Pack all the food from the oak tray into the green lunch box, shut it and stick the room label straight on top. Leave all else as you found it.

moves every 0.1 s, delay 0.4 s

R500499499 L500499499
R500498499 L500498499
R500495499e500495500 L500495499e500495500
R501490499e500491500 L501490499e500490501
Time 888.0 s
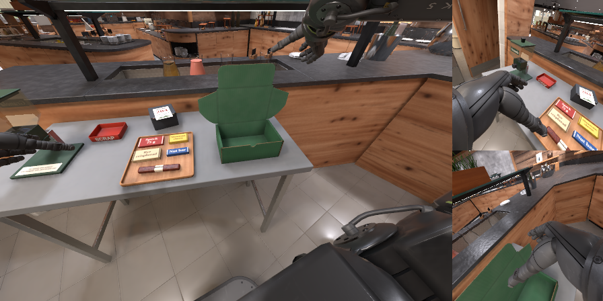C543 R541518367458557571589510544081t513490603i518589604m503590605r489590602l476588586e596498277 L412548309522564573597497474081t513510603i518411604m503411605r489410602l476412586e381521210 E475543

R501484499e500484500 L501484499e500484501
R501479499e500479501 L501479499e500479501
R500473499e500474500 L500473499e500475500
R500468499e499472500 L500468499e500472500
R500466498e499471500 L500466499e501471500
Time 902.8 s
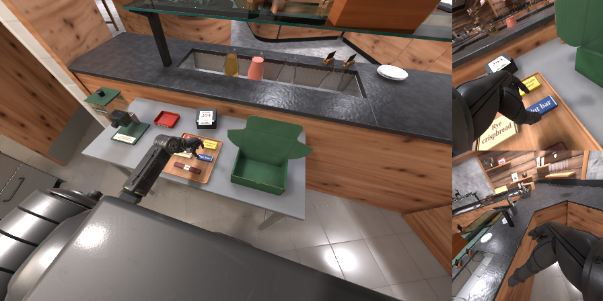C556 R622514308517557581596510473081t513490603i518589604m503590605r489590602l476588586e602494205 L469655355533594491471501404029t513489605i513432605m505463563r492467555l483467550e418618268 E517556

L508540502
L512539501
L511533500
L507526500
L503517500
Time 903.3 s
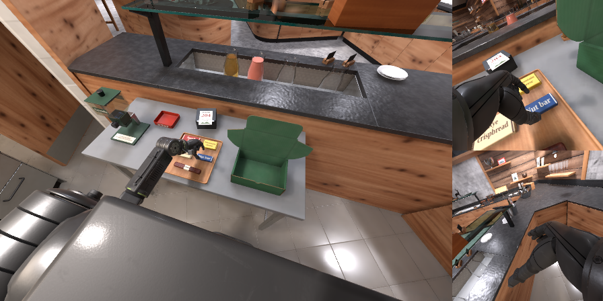C556 R622514308517557581596510473081t513490603i518589604m503590605r489590602l476588586e602494205 L469660356534594491474501404029t513489605i513432605m505463563r492467555l483467550e420619268 E517556

hold
L500504498
hold
hold
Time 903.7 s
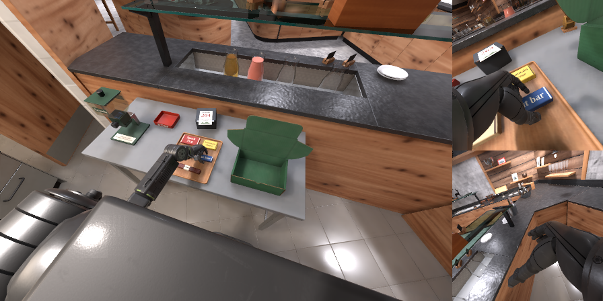C556 R622514308517557581596510473081t513490603i518589604m503590605r489590602l476588586e602494205 L472671356533594492475501403029t513489605i513432605m505463563r492467555l483467550e424621268 E517556

L500502499t499496500i499503500
L500501498t499494500i499505500
hold
Li500505500
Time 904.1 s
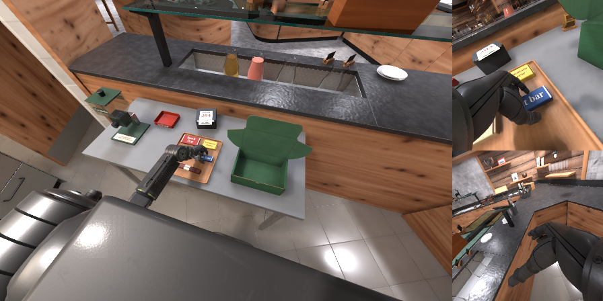C556 R622515308517557581596510473081t513490603i518589604m503590605r489590602l476588586e602494205 L472671357533594492475500403029t513490604i513432605m505463563r492467555l483467550e425621269 E517556

L500501499t500495500i500506500
Lt500495500i500506500
Li500506500
L500498499t499495500i500506500
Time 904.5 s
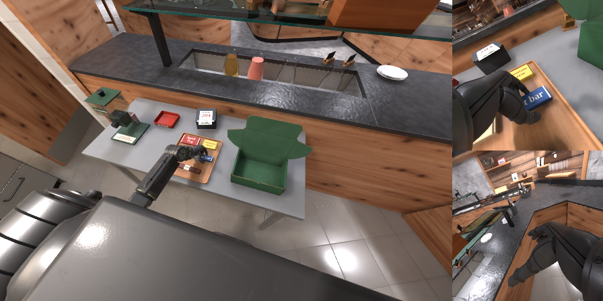C556 R622514308517557581596510473081t513490603i518589604m503590605r489590602l476588586e602494205 L472671356533594492475500403025t513488605i512436605m505463563r492467555l483467550e425621269 E517556

L502483498t499495500i500506500
L507466497t499495500
L517453494t501496499i501506498m500500499
L529450490t502491498i502510497m500500497r500499498l500500498
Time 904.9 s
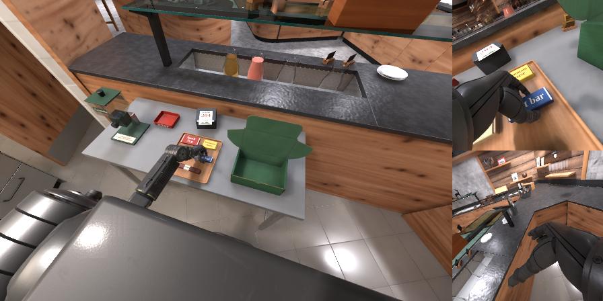C556 R622514308517557581596510473081t513490603i518589604m503590605r489590602l476588586e602494205 L473671356533594492475500403021t513486605i512441606m505463563r492467555l483467550e425621269 E517556

L541453487t502487497i502513496r500500497
L550458485500501500500m500500497
L555463483t501486497m500500497r500500498l501500498
L559468482i502513497r500500498
